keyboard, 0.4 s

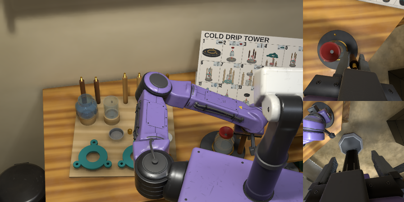R 444 969 778, 0 100 0, 96 0 -28, 94. L 354 1252 981, 5 92 40, 99 0 -14, 29. Base. Camera 1377, 2 74 67, 100 -2 0

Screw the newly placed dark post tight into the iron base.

L> a1 f1 s2 k13 j2
